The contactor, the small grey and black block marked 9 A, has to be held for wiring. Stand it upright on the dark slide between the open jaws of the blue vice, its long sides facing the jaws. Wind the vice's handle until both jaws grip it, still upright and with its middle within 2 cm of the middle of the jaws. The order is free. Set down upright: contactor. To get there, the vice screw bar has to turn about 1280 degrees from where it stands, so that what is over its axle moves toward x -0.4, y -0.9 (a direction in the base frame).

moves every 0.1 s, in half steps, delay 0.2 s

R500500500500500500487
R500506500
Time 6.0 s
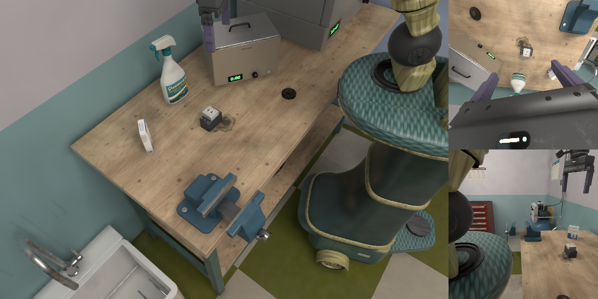C553 R488615426500600500470500405110e564535425

R497516501500502500500
R493534502500506500500
R489554502500510500500
R486574503500514500500
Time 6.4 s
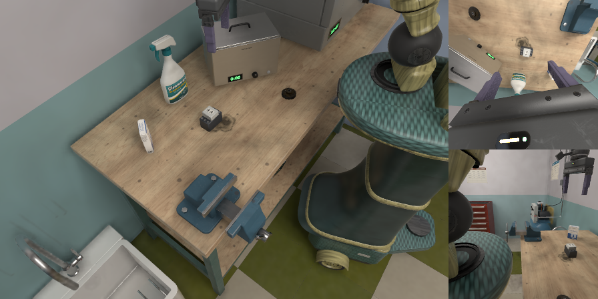C553 R488617426500600500469500405097e563535425

R483590505500516500500
R482598504500518500500
R482600504500518500500
R482600504500518500500
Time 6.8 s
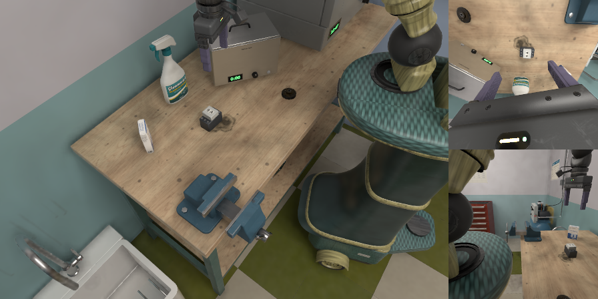C553 R485634427500600500459500409097e556539426

R481600506500518500500
R481600506499518502500
R480598503501518503500
R483590505502516501500
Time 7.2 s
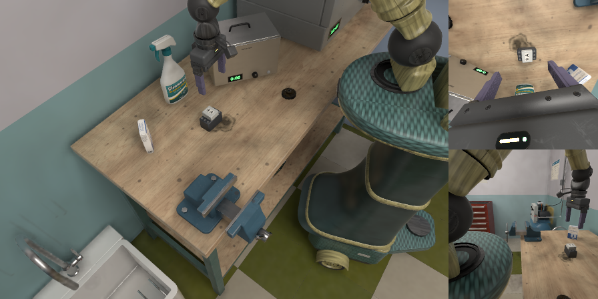C553 R480656428501600500447500415097e544549426

R486578503500514500500
R489558502499510502500
R493538502499506502500
R497518501
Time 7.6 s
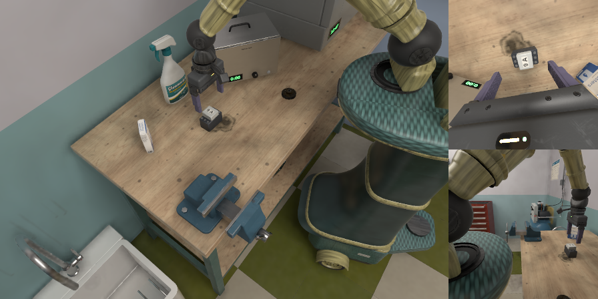C553 R477675429500600500438500422097e533560426

R500506500
hold
hold
hold
R500500500
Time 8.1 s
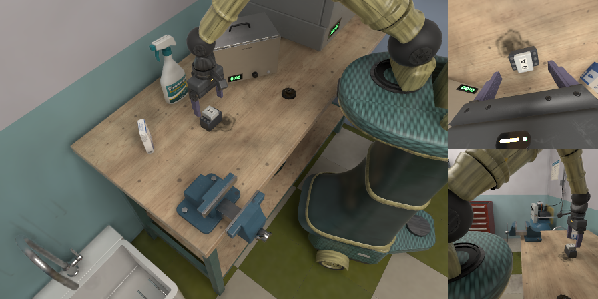C553 R476679429500600500436500423097e531563426

R500508500
R501520498
R501538496
R504552495
R504552495
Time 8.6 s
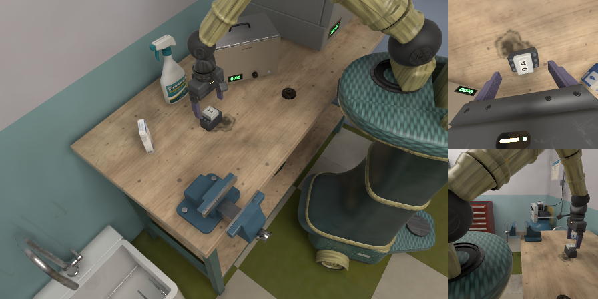C553 R476682429500600500436500423097e530565426

R503546497
R501534498
R501524498
R501510498
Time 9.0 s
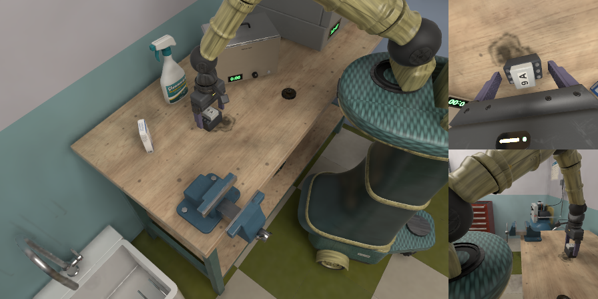C553 R477693428500600500436500423097e525572425

hold
hold
R500500500500500500460
R500500500500500500460
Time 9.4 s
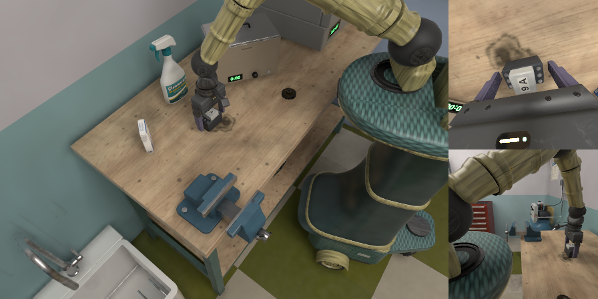C553 R477695428500600500436500423097e524573425

R500500500500500500460
R502500501500500500460
R502500501500500500490
R502500501500500500490
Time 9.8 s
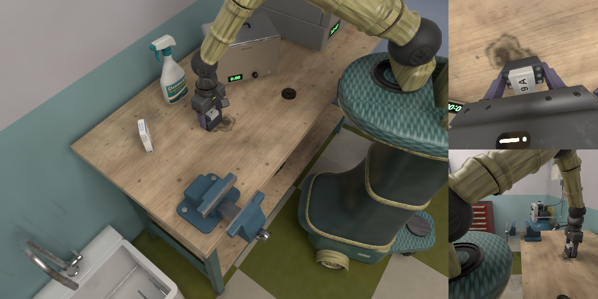C553 R477695428500600500436499423071e524574425

R502500501500500500490
hold
R500500500
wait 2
R500488500
R500474500
R500450500
R501426498
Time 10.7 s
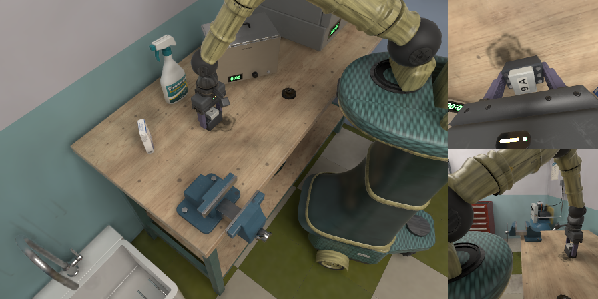C553 R477694428500600500436500423071e525573425

R499406496
R502398490
R507402469
R512416443
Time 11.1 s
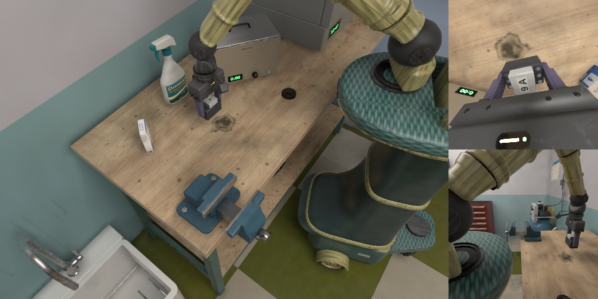C553 R477677427500600500436499423071e530564425

R515438418
R517456406
R517472400500498500500
R518482396
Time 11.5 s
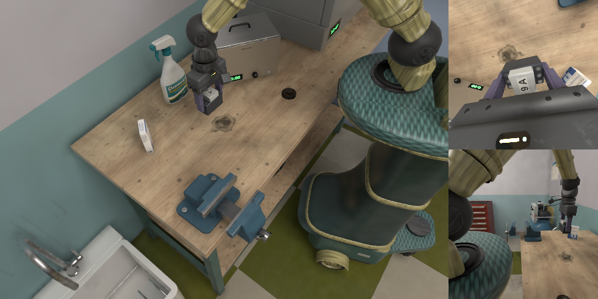C553 R479661414500600500437500423071e539553418

R519488394
R519490394
R519488394
R518488396
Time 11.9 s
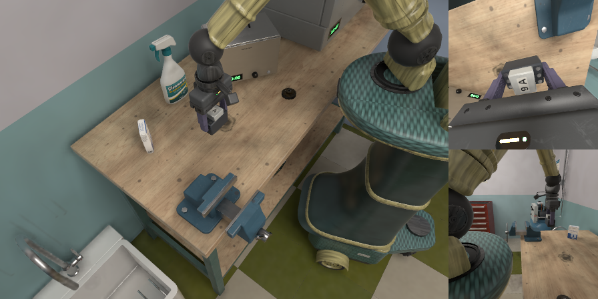C553 R483658391500600500437500422071e543551406

R518490396500498500500
R518492396
R520498397
R520502399
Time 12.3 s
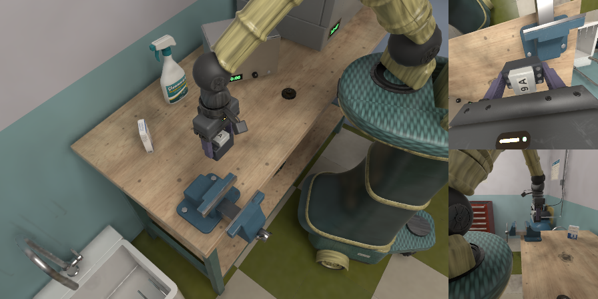C553 R487656368500600500438500422071e546551394

R516508408
R513510422
R511508446
R507504469
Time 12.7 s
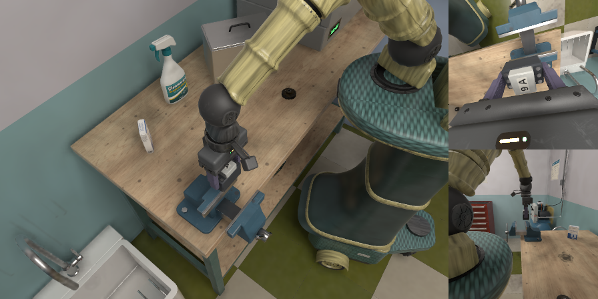C553 R491658348500600500438500422071e548555382

R503500486
hold
hold
hold
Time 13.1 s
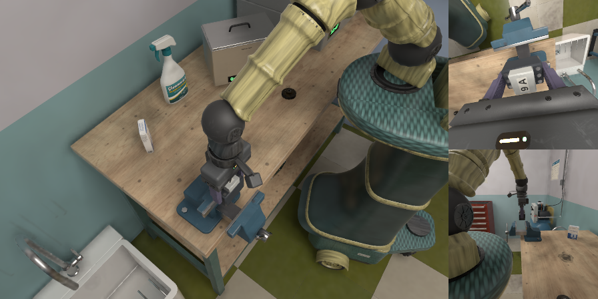C553 R492659341500600500438500422071e548558378

hold
R503508497
R506520494
R510540491500498500500
R515554488
R511562493
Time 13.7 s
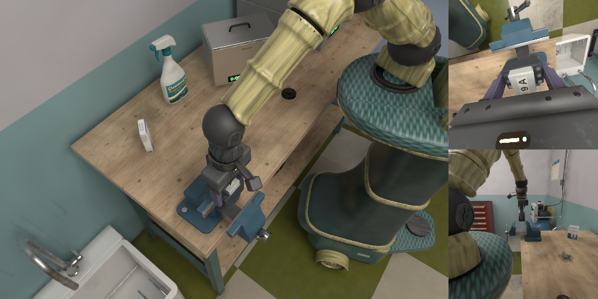C553 R492662341500600500438500422071e547559377

R501560498
R496548505
R499534504
R502522501
